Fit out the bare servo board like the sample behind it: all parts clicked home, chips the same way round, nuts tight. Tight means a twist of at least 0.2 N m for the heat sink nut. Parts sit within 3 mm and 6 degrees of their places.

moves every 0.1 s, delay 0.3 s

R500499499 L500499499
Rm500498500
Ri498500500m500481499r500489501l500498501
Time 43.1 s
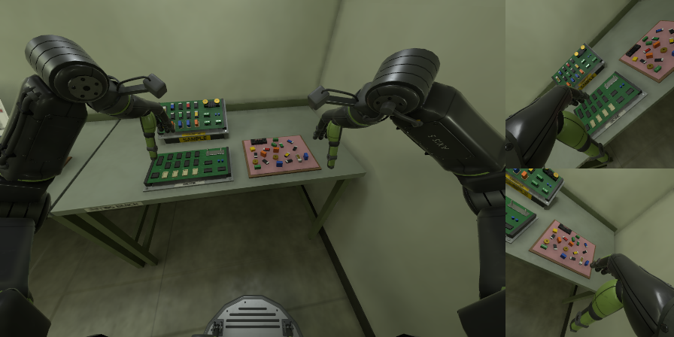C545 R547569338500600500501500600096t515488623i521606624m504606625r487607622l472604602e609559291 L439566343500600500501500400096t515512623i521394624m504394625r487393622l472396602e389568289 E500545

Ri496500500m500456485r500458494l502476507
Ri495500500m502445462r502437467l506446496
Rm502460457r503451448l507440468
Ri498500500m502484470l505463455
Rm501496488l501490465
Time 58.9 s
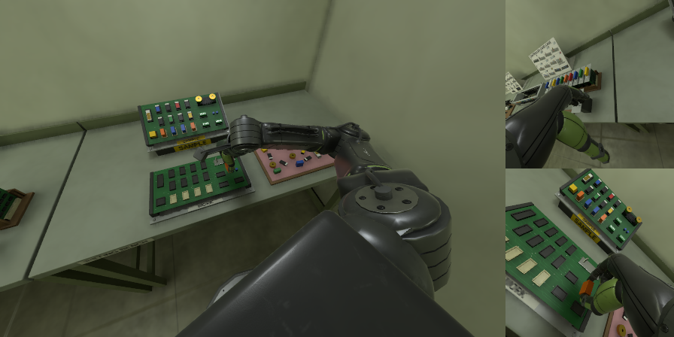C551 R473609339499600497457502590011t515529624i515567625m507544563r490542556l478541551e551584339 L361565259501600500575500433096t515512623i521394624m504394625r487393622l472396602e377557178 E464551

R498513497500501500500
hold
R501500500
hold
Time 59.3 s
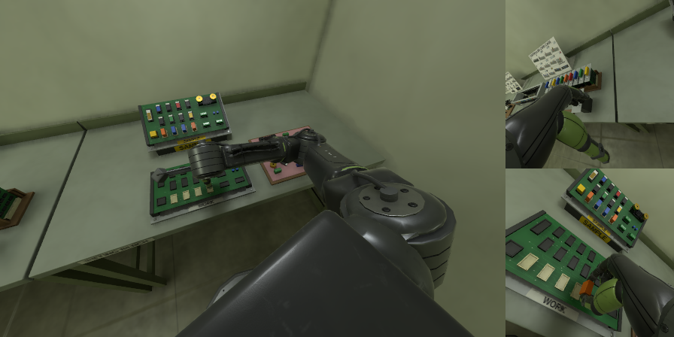C551 R462616331499600498467502594011t515529624i515567625m507545562r490543555l478541551e539586339 L361565259501600500575500433096t515512623i521394624m504394625r487393622l472396602e378557178 E464551

hold
hold
R502499500
R503499500
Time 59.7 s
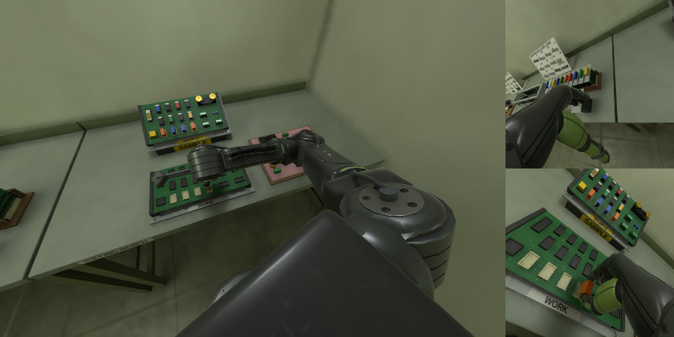C551 R462617331500600498467502594011t515529624i515567625m507545562r490543555l478541551e539586339 L361565259501600500575500433096t515512623i521394624m504394625r487393622l472396602e377557178 E464551

hold
hold
hold
R500503500
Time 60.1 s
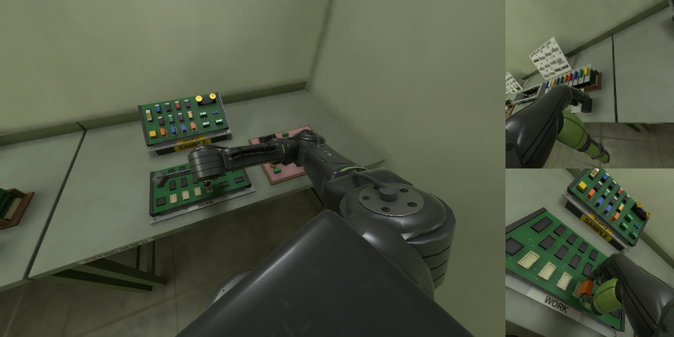C551 R462617331499600498467502594011t515529624i515567625m507545562r490543555l478541551e540586339 L361565259501600500575500433096t515512623i521394624m504394625r487393622l472396602e377557178 E464551

R499507500
R499506500501499501500
R500503500
R501502499500500500500
R501503499
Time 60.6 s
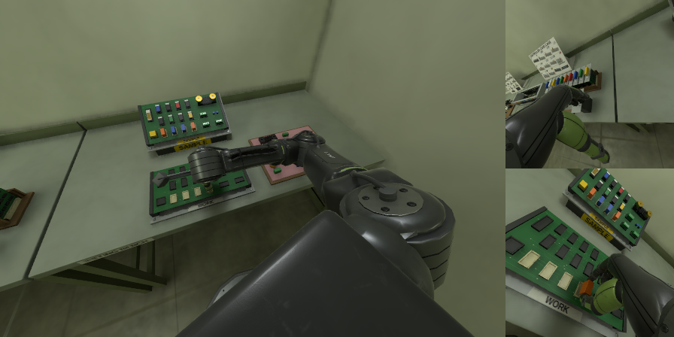C551 R462619331499600498467501594011t515529624i515567625m507545562r490543555l478541551e540587338 L361565259501600500575500433096t515512623i521394624m504394625r487393622l472396602e377557178 E464551

R501504500
R501504500
R502505500
R501506500
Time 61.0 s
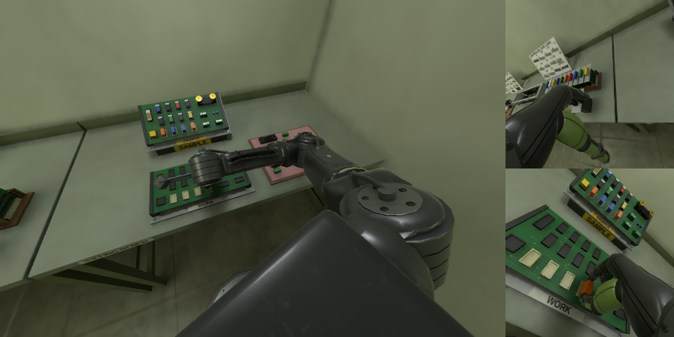C551 R462620331499600498467502594011t515529624i515566625m507545562r490543555l478541551e540587338 L361565259501600500575500433096t515512623i521394624m504394625r487393622l472396602e377557178 E464551

R501506500
hold
R502501500
R502496500
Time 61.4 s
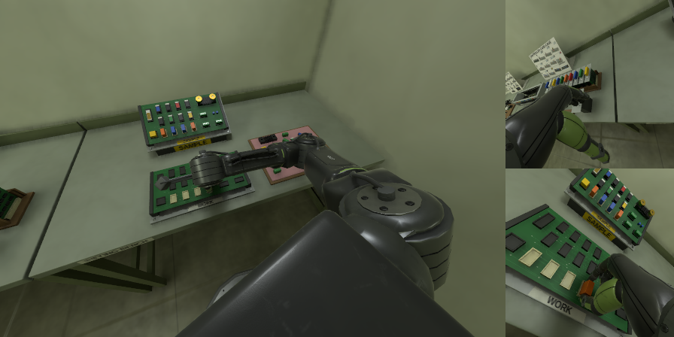C551 R461621331499600499467501594011t515529624i515566625m507545562r490543555l478541551e540588338 L361565259501600500575500433096t515512623i521394624m504394625r487393622l472396602e377557179 E464551

R501496500
hold
hold
R501498499t500509498i501493499
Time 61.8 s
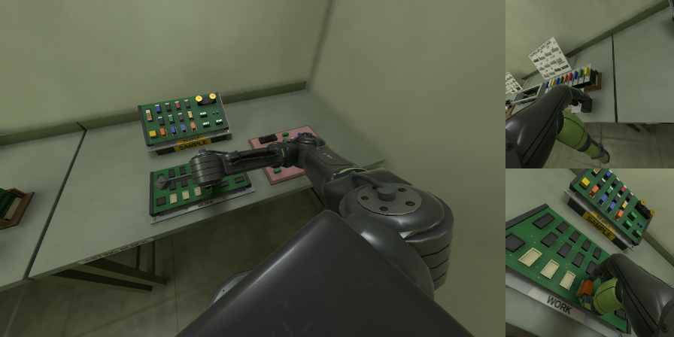C551 R462621331500600498467502594012t515529624i515566625m507545562r490543555l478541551e540588338 L361565259501600500575500433096t515512623i521394624m504394625r487393622l472396602e377557178 E464551

R501499500t500503499i500497499
R501498500t500499500i500501500
R501496500t500497500i500503500
R503486501t500496500i500503500
R507477504500502500500t500501500i500498500m500499508r500497507l501498506
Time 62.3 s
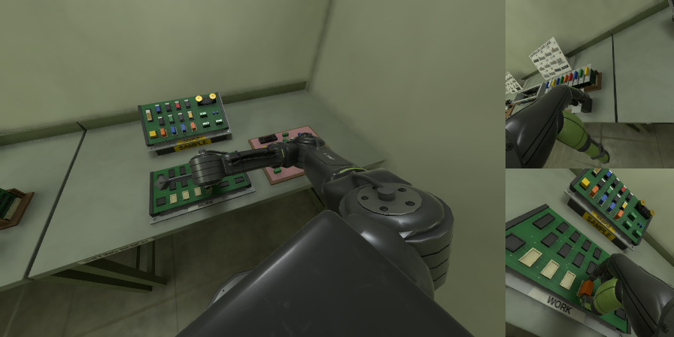C551 R462621331499600498467501594013t515528624i515567625m507545562r490543555l478541551e540588338 L361565259501600500575500433096t515512623i521394624m504394625r487393622l472396602e377557178 E464551

R522478518500507500500t501505499i501497500m500499512r500497510l501498509
R538484532500512500500t501510498i501492499m500499508r500498507l500499506e537484506
R548491540500515500500t500502500i500499500m500500505r500500504l500500503
R550495542500517500500t499497501r500500502l500500501
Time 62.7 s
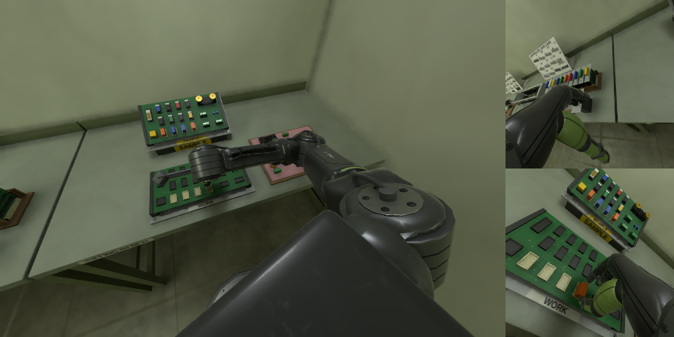C551 R466613335499600498471501596013t515527624i515567625m507543570r490541562l479539556e543585340 L361565259501600500575500433096t515512623i521394624m504394625r487393622l472396602e378557178 E464551

R550499542500519499500
R549499542500521499500t500497500
R549500542500521499500e536485492
R549500542501521500500e532485491
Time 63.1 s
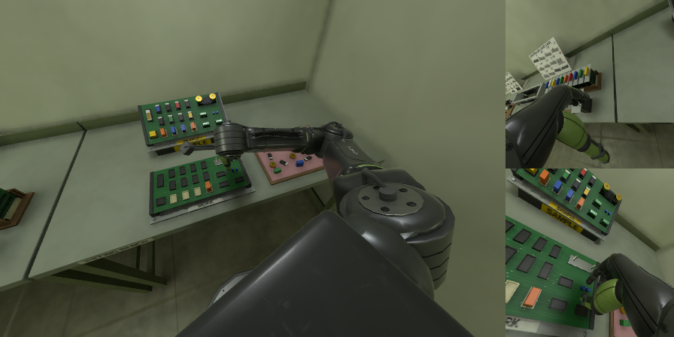C551 R487611353499600498496502600011t515528624i515566625m507543574r490540566l479539559e563578339 L361565259501600500575500433096t515512623i521394624m504394625r487393622l472396602e377557178 E464551

R549499541501522500500e528487491
R549499541500521499500e523488492
R549499542500520499500e518488493
R549501542500519499500e515489494
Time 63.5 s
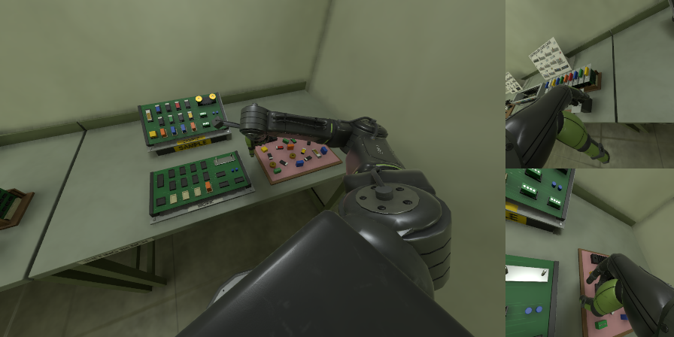C551 R506611369499600499525502597013t515527624i515566625m507543574r490540566l479539559e577572335 L361565259501600500575500433096t515512623i521394624m504394625r487393622l472396602e377557178 E464551

R548505540501517499500
R543509536501514500500
R529515524501509500500
R514519512501504500500
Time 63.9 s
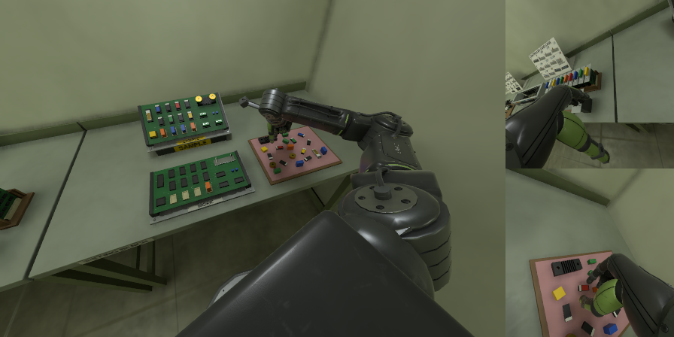C551 R527612388499600498552502585013t515527624i515566625m507543574r490540566l479539559e584568332 L361565259501600500575500433096t515512623i521394624m504394625r487393622l472396602e377557178 E464551

R505513503
R501504499500501499500
hold
R499499499
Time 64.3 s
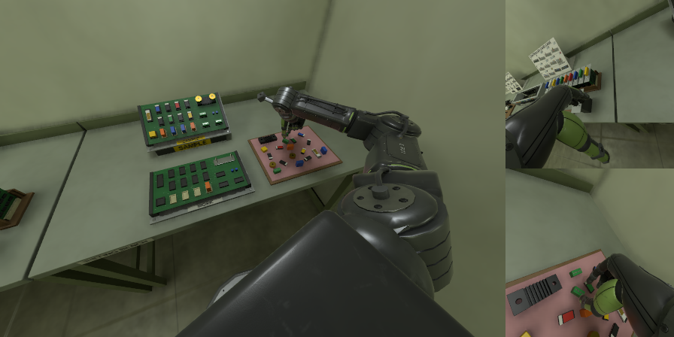C551 R538619397499600499562502579013t515527624i515566625m507543574r490540566l479539559e585569331 L360565259501600500575500433096t515512623i521394624m504394625r487393622l472396602e377557178 E464551

R500500499
R499506498
R499511498501500501500
R499514498t500505499i500496499m499500499r500500499
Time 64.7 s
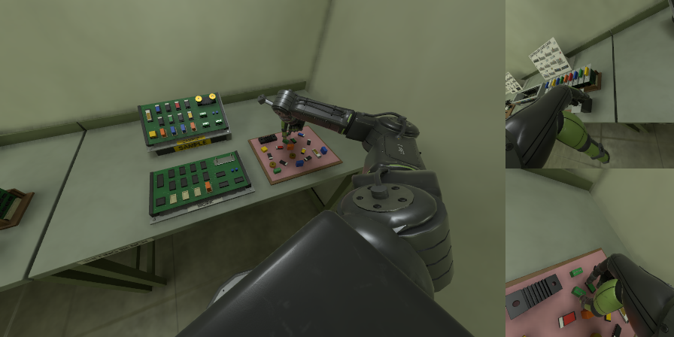C551 R538619397500600499563501578013t515527624i515566625m507543574r490540566l479539559e584569331 L361565259501600500575500433096t515512623i521394624m504394625r487393622l472396602e377557178 E464551

R500512499t500504500i500496500m499500500r500500501
R500508499t500504500r500500501
R501503499t500502501i500497501
R501500499t500503500i500496500
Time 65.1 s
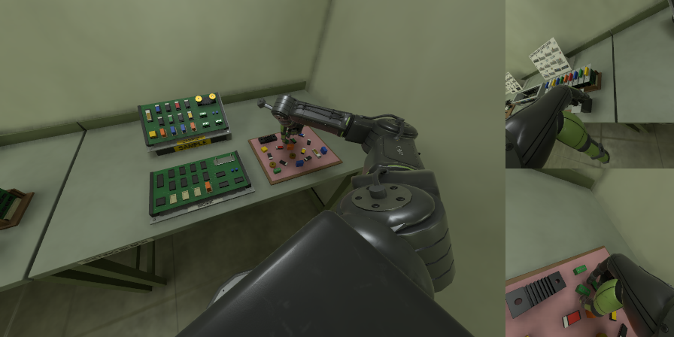C551 R537625396499600499562501578008t515530624i515564625m506543574r490540566l479539559e584571331 L361565259501600500575500433096t515512623i521394624m504394625r487393622l472396602e377557178 E464551

Rt500504500i501495500r500500499
Rt500504500i501494500
Rt500501499i500498499
Rt500505498i500494497m500500499r500500499l500500499
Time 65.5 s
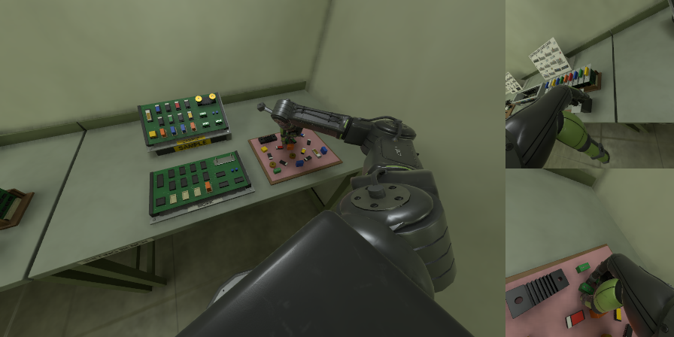C551 R538626396499600499563501578004t515533624i516560626m506543574r490540566l479539559e584571331 L361565259501600500575500433096t515512623i521394624m504394625r487393622l472396602e377557178 E464551

Rt501510496i501491496m501500497r500500497l501500497
R500499499t501512497i502490497
Rt501511497m500500497r500500497l501501497
Rm500500497r500500497
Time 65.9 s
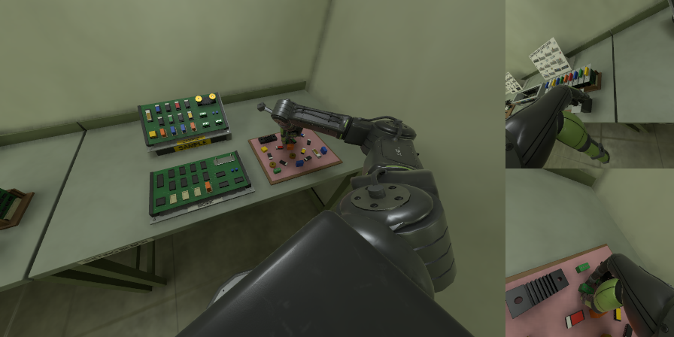C551 R538626396499600499563501578002t515533624i516558625m506543573r490540565l479539558e584571331 L361565259501600500575500433096t515512623i521394624m504394625r487393622l472396602e377557178 E464551

R500499499m500500497l500500498
Rm500500497r500500497l500500498
hold
R500492499t501509497m500500497r500501497l500501498
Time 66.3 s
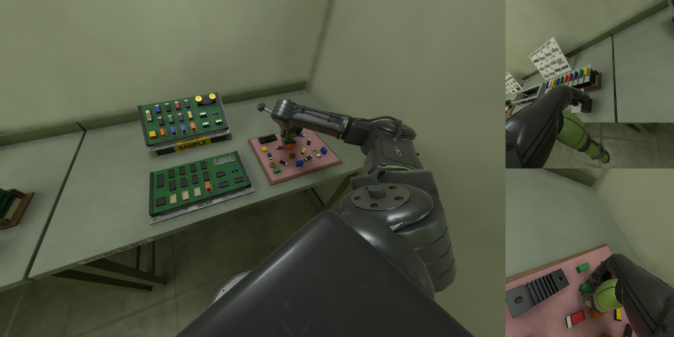C551 R538626396499600499563501578002t515534624i516559625m506544570r490540561l479540555e584571331 L361565259501600500575500433096t515512623i521394624m504394625r487393622l472396602e377557178 E464551

R500482499
R495471494500497500500t501508498i501491497m500500497r500501498l500501498
R485463484500493500500i501492497m500500497r500501498
R474467473500489499500m500501498l500501499
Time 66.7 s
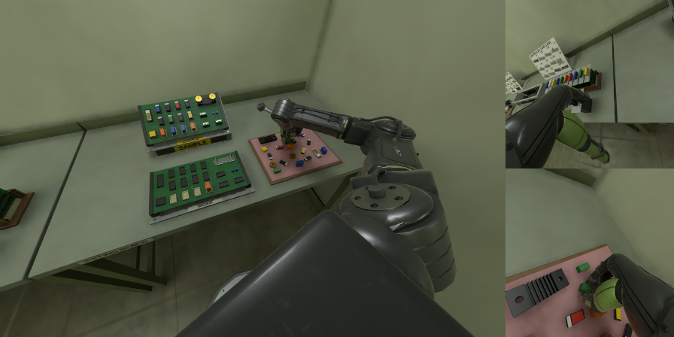C551 R537623396499600499562501578002t515534624i516558625m507544566r490541558l479541552e584570331 L361565259501600500575500433096t515512623i521394624m504394625r487393622l472396602e377557178 E464551

R464480464500485499500r499501499
R457491458500482500500e491502505
R456497456500480500500
R456499457500479500500
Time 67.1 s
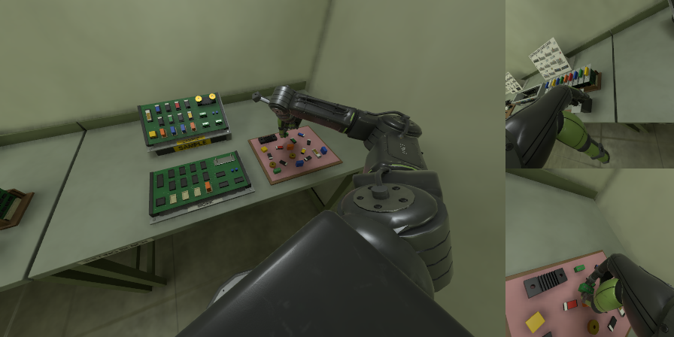C551 R529611388500600500552500585002t515534624i516558625m507544563r490542556l478542551e584568332 L361565259501600500575500433096t515512623i521394624m504394625r487393622l472396602e377557178 E464551

R457500457500479500500
R457499457500479500500
R457499457500479500500e473513509
R456500457500479500500e468512510
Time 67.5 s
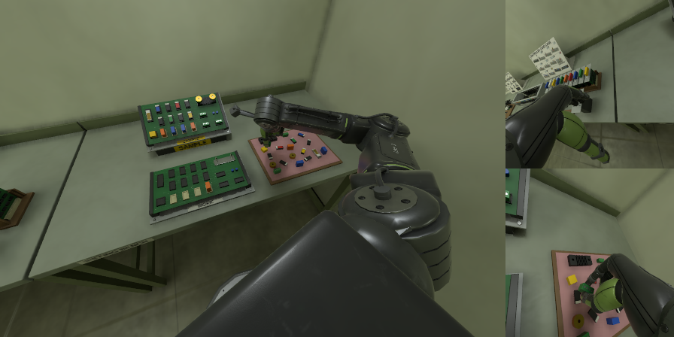C551 R509610369500600500524500597003t515534624i516558625m507545563r490542556l478542551e578572335 L361565259501600500575500433096t515512623i521394624m504394625r487393622l472396602e377557178 E464551

R456500457500480500500e463513509
R458503458500482500500e461515507
R460508460500484500500
R470515469500488500500
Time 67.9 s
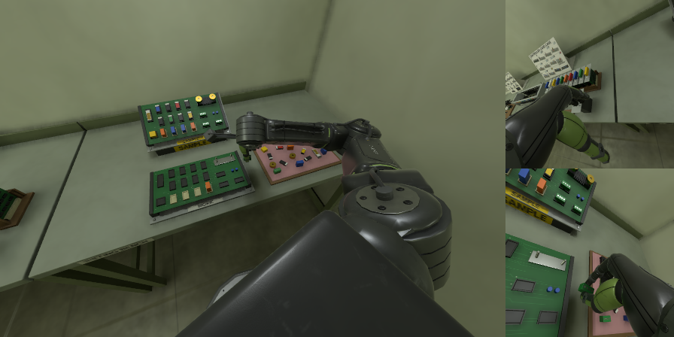C551 R490610351501600501492499600003t515534624i516558625m507545563r490542556l478542551e563578339 L361565259501600500575500433096t515512623i521394624m504394625r487393622l472396602e377557178 E464551

R485520483500494501500t502508498m500501499r500501500
R496518494500498501500
R500509499
hold
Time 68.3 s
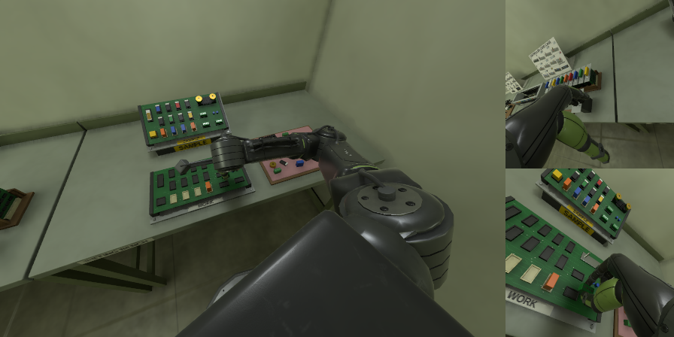C551 R474615336501600502472498596003t515534624i516558625m507545563r490542556l478542551e551585339 L361565259501600500575500433096t515512623i521394624m504394625r487393622l472396602e378557178 E464551

R501499500
hold
hold
hold
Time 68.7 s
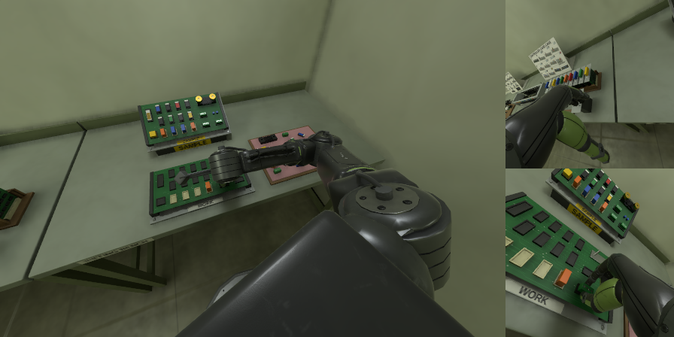C551 R473619335500600502471498596003t516534624i516558625m507546562r490543556l478542551e551586338 L361565259501600500575500433096t515512623i521394624m504394625r487393622l472396602e377557178 E464551

R502499501
Ri500493498
R502499500
hold
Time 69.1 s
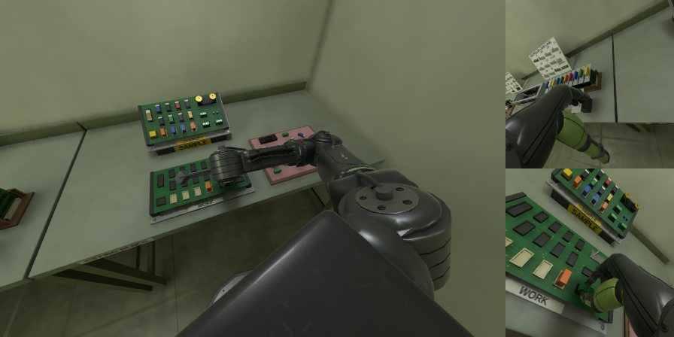C551 R474619335500600502471498596003t516534624i516558625m507546562r490543556l478542551e551586338 L361565259501600500575500433096t515512623i521394624m504394625r487393622l472396602e377557178 E464551

hold
R501500500500495501500
R502501500500491501500
R502501499500493501500
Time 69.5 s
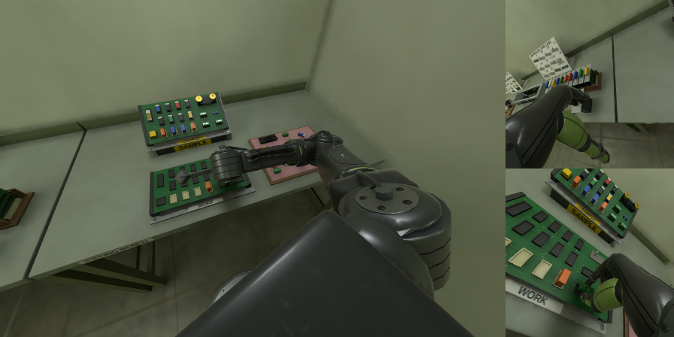C551 R474619335500600502471498596003t516534624i516559625m507546562r490543556l478542551e551586338 L361565259501600500575500433096t515512623i521394624m504394625r487393622l472396602e377557178 E464551

R501501499
R501502500
R501503500
R501504500
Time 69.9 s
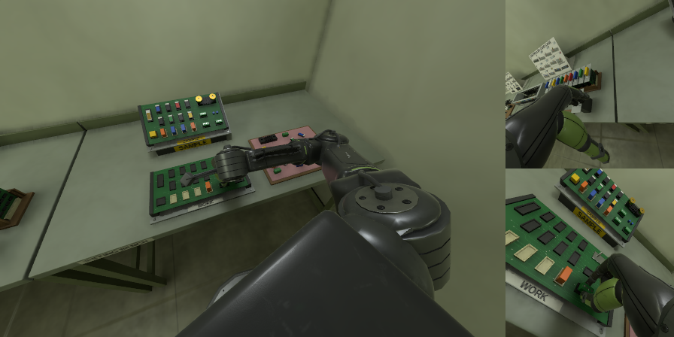C551 R474620335499600502462498593003t516534624i516559625m507546562r490543556l478542551e555585338 L361565259501600500575500433096t515512623i521394624m504394625r487393622l472396602e377557178 E464551

R501504499
R501504499
R501506499
hold
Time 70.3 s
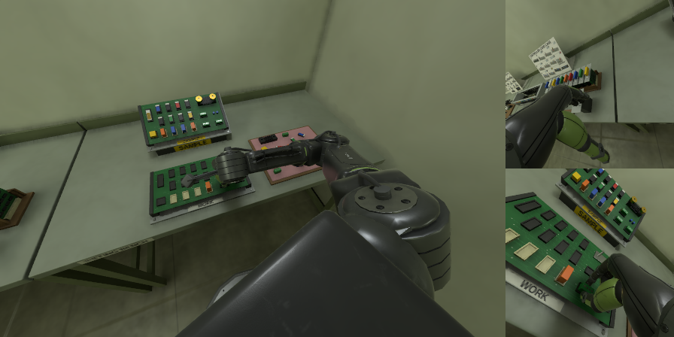C551 R474621336499600502462497593003t516534624i516559625m507546562r490543556l478542551e556586338 L361565259501600500575500433096t515512623i521394624m504394625r487393622l472396602e377557178 E464551

hold
R501500500
R501496499
R501495499
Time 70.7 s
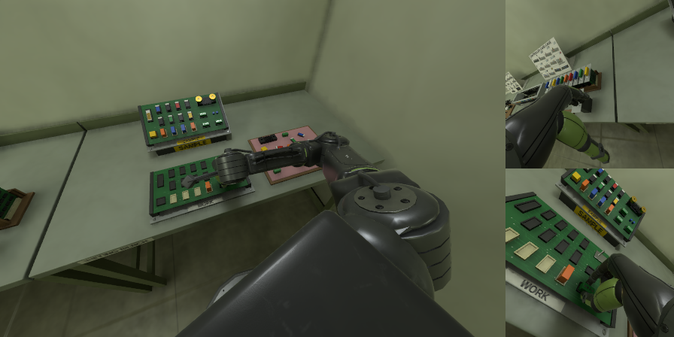C551 R473622336498600503462497593003t516534624i516559625m507546562r490543556l478542551e556586338 L361565259501600500575500433096t515512623i521394624m504394625r487393622l472396602e377557178 E464551

hold
hold
R501498499t500507498i501493498
Rt500502499i500497499
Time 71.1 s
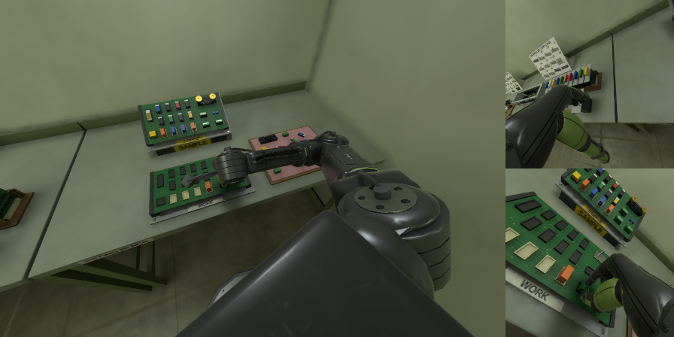C551 R474621335499600502462498593003t516534624i516559625m507546562r490543556l478542551e556586337 L361565259501600500575500433096t515512623i521394624m504394625r487393622l472396602e377557178 E464551

Rt500499500i500501500
R501495500t500496500i500503500
R502486501t500496500i499504500e498492504
R505478504t500499500i500500499e499487505
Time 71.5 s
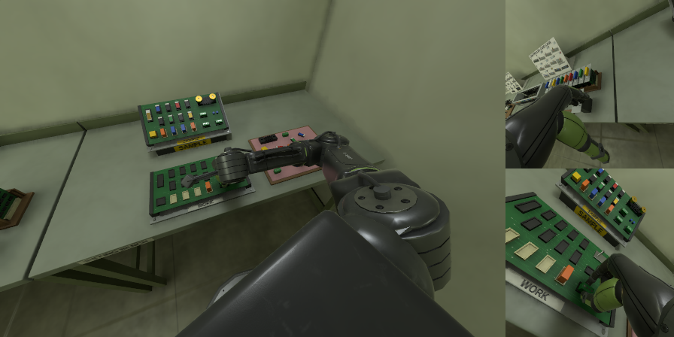C551 R474621335499600502462498593005t516533624i515561626m507546562r490543556l478542551e556586337 L361565259501600500575500433096t515512623i521394624m504394625r487393622l472396602e377557178 E464551

R517478518499501500500t500496500i500504500m500499504r500499502l501498502e520482503
R531483534m500500505r500498506l500499503e541476498
R540490544500502500500m500499504r500500505l501498506e552474492
R543496547500502500500t499499500m500499506r500500503l500499504
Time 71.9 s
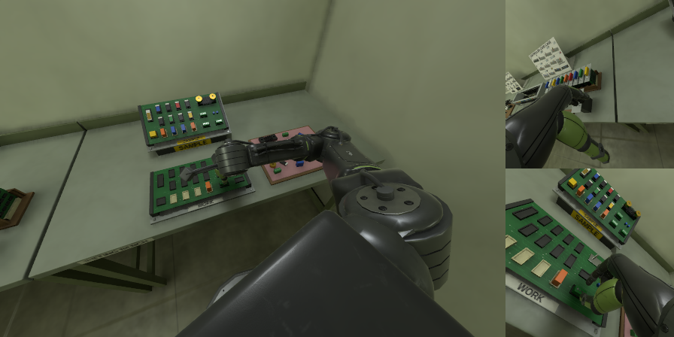C551 R479613341499600501463498593010t516529624i515564625m507545565r490542557l478541552e559581339 L361565259501600500575500433096t515512623i521394624m504394625r487393622l472396602e378557178 E464551

R543498547499502500500m500500504r500500502
R542499547499502500500m499501504r500500502l500500502
R542499547500502500500m499500502r500500502
R543499547500502500500m500500502r500500502
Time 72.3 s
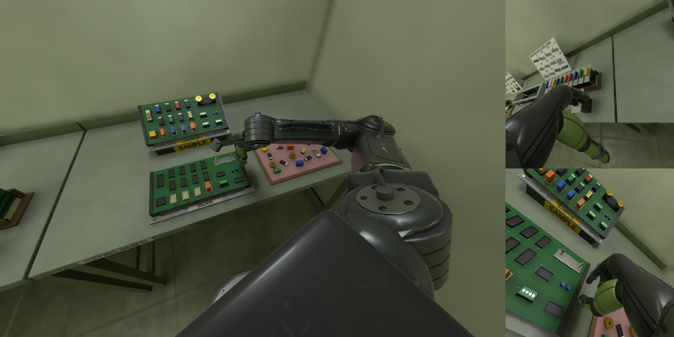C551 R494611359499600501465499594013t515527624i515566626m507544570r490541562l478540557e580570334 L361564259501600500575500433096t515512623i521394624m504394625r487393622l472396602e377557178 E464551

R543500547500503500500l501500501
R542499548500503500500m500500502r500499501
R542499548500502500500r500499501l500500501
R542501547500502500500m500499501
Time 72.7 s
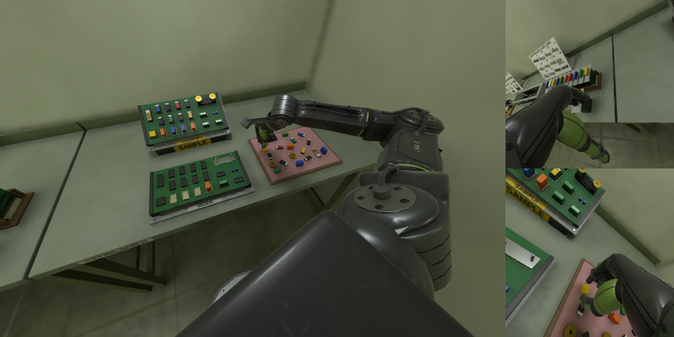C551 R515611383500600500469500595013t515527624i516566626m506544573r490541565l479539559e592561327 L361565259501600500575500433096t515512623i521394624m504394625r487393622l472396602e377557178 E464551

R540505545r500500501
R536509540500501500500
R524515526
R511519512501501499500
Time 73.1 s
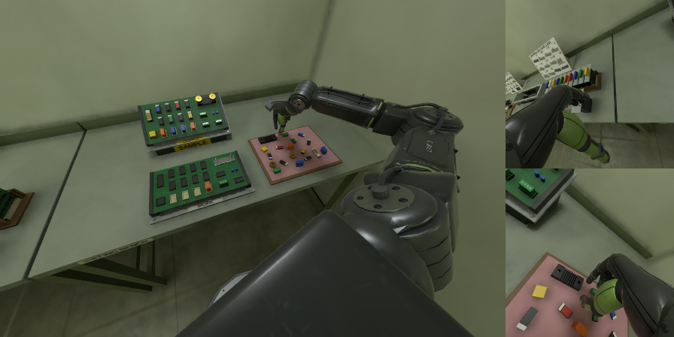C551 R533613403499600499471501596013t515527624i516566626m506543574r490540566l478540559e594559325 L361565259501600500575500433096t515512623i521394624m504394625r487393622l472396602e377557178 E464551

R503513503
R500503499
hold
hold
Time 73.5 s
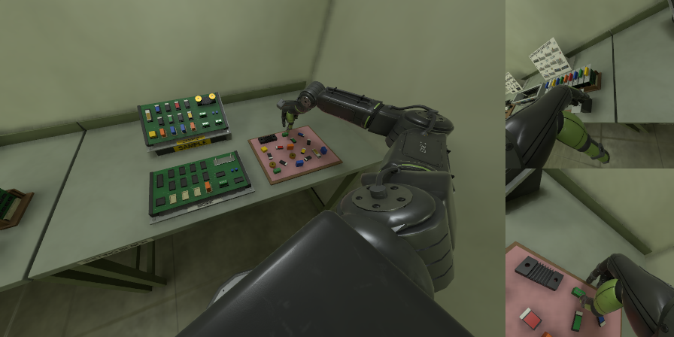C551 R538619408500600499472501596013t515527624i516566626m506543574r490541566l478540559e593562326 L360565259501600500575500433096t515512623i521394624m504394625r487393622l472396602e377557178 E464551

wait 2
R499499499
hold
R499498498
hold
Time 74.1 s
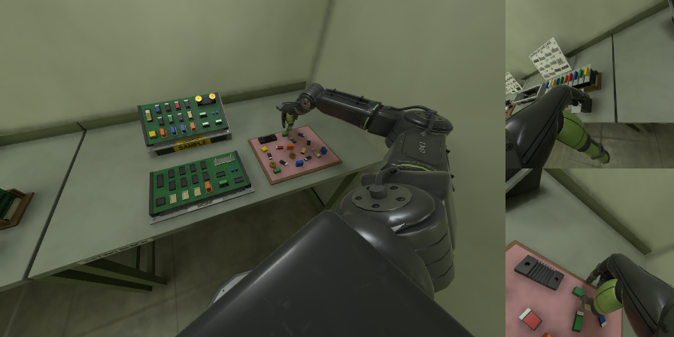C551 R538619408500600499472501596013t515527624i516566626m506543574r490541566l478540559e593562326 L360565259501600500575500433096t515512623i521394624m504394625r487393622l472396602e377557178 E464551

hold
hold
R501506499
R502512498i499498500
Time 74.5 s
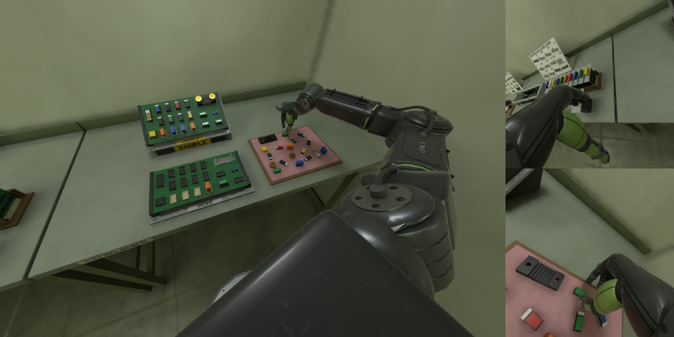C551 R538619408500600499472501596013t515527624i516566626m506543574r490541566l478540559e593562326 L361565259501600500575500433096t515512623i521394624m504394625r487393622l472396602e377557178 E464551

R502514498t500505499i500494498m500500499r500500499l501500499
R501513499500501501500t500504500i500495500m500500501r500499500l501500500e499500501
R500509499t500504500i500496500m500500501
R500502500t500502501i500497501r500500501
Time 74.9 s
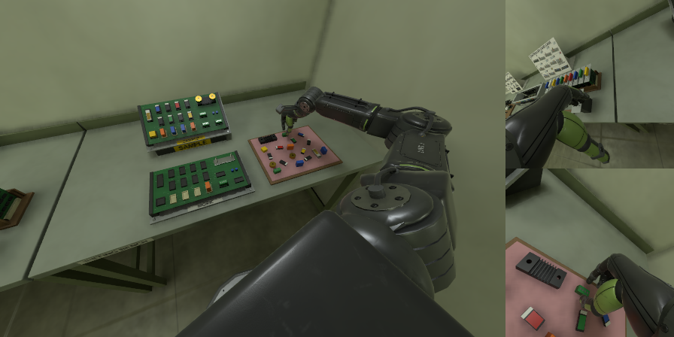C551 R538623408500600499472501596010t515528624i515564625m506543574r490541566l478540559e593563326 L361565259501600500575500433096t515512623i521394624m504394625r487393622l472396602e377557178 E464551

R500500499t500503500i501495500
Rt500504500i501495500
Rt500501500i500498500
Rt501505499i501494498m500500499r500500499
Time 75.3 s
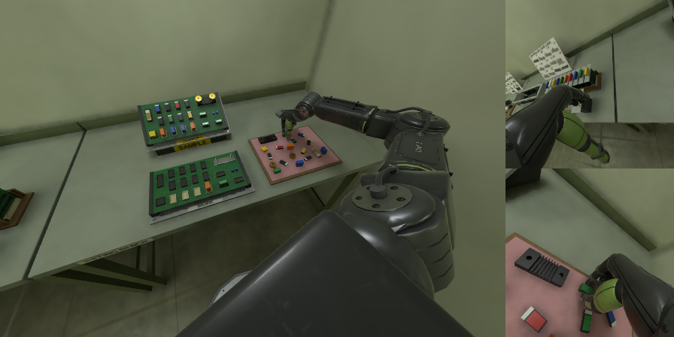C551 R538626408499600499473501596004t515532625i516560626m507543575r490540566l479540559e593563326 L360564259501600500575500433096t515512623i521394624m504394625r487393622l472396602e377557178 E464551

R500497499t501510497i501490496m500500497r500500497l500500497
R500488499t501511496i502489496
R499476498t501512496m500500497r500500497
R489466489t501511497m500500497r500500497l501500498
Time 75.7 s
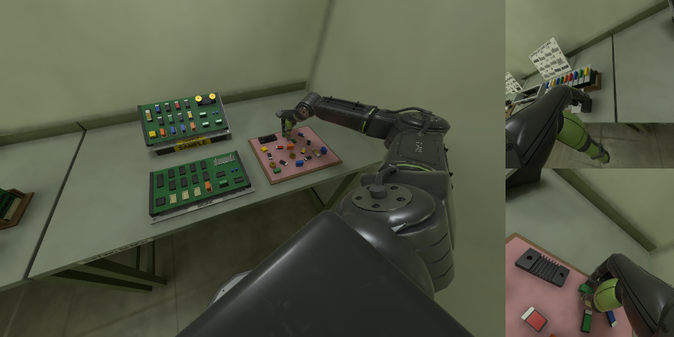C551 R538625408500600499473501596002t515533624i516558625m507543573r490540564l479540558e593563326 L361564259501600500575500433096t515512623i521394624m504394625r487393622l472396602e377557178 E464551

R477463478500499500500m500500497r500500497l501501498
R465473468m500500497r500500497l500501498
R457487460t501510497m500500497r500500497l500500498
R453495457500499500500i501490497m500500497l500500498
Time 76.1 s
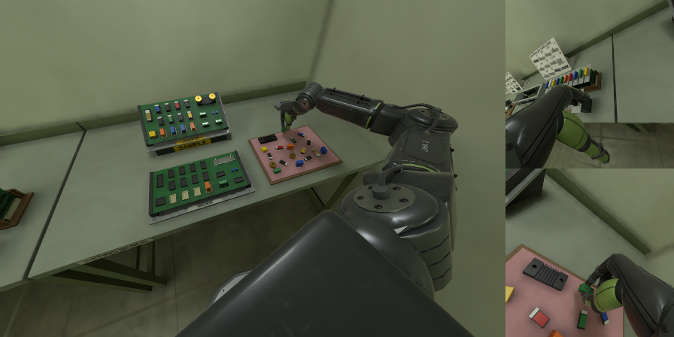C551 R533613403499600499472500596002t515534624i516558625m507544570r490540561l479540555e594559325 L360564259500600500575500433096t515512623i521394624m504394625r487393622l472396602e377557178 E464551

R452497457m500500497r500501497l500501498
R452499457500498500500
R453499457m500500497l500501498e473514516
R453499457
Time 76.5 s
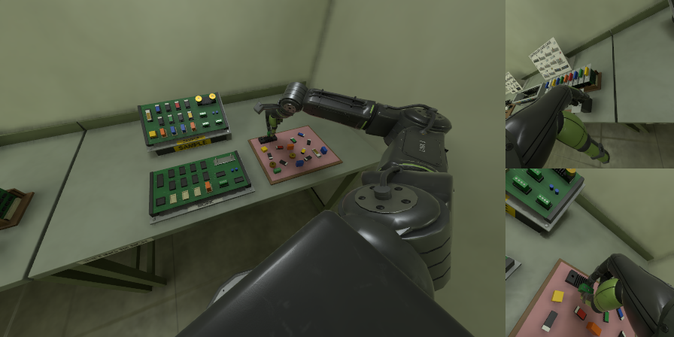C551 R513610386499600500472500596002t515534624i516558626m507544566r490540558l479541553e590563328 L361564259501600500575500433096t515512623i521394624m504394625r487393622l472396602e377557178 E464551

R453499457500499500500m500501498r499501499
R453500457500498500500
R453501458
R455505460r500502499
